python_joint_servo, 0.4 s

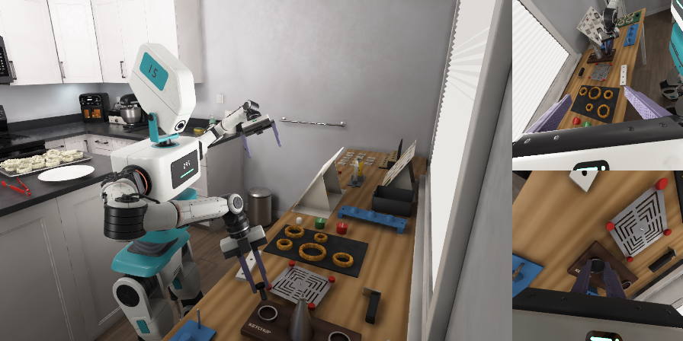R joints 105 52 -111 119 -111 75 -42, 492 -247 954, 38 -12 -92, 86 41 31, 28. L joints 90 98 -55 117 136 -74 123, 372 283 1228, 42 -69 -59, -90 -24 -37, 128. Torso joints 385. Base. Camera 684 -983 1566, -25 91 -32, 96 26 0
right.servo_j([1.826, 0.904, -1.939, 2.074, -1.934, 1.315, -0.737])
right.gripper.move(0.028)
left.servo_j([1.570, 1.707, -0.956, 2.050, 2.375, -1.292, 2.147])
left.gripper.move(0.128)
torso.move(0.385)
base.move(0.000, 0.000, 0.000)

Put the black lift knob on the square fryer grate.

right.servo_j([1.780, 0.900, -1.857, 1.936, -1.811, 1.226, -0.636])
right.gripper.move(0.000)
